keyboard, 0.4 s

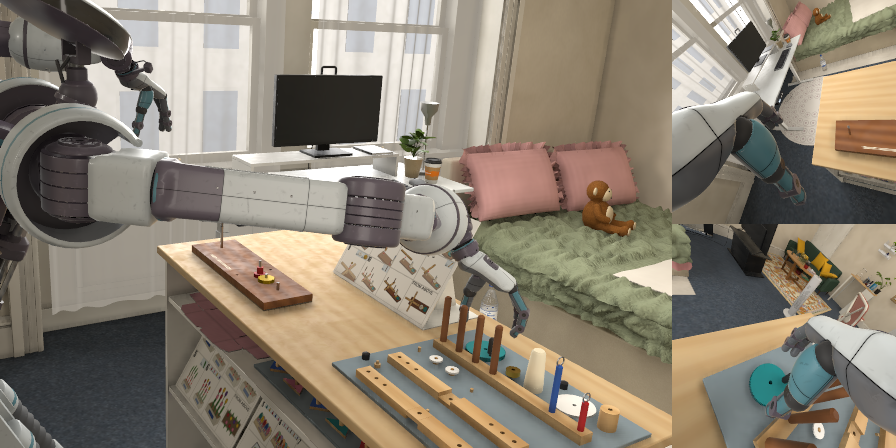R 396 667 1497, 0 100 0, 92 0 -40, 97, tips 21 -1 153, 33 116 155, 9 117 155. L -502 373 2027, 0 100 0, -38 0 -93, 119, tips 21 14 152, 30 -130 154, 6 -130 154. Base. Camera 755, 2 29 96, 100 -7 0

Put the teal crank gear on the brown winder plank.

R> a1 f44
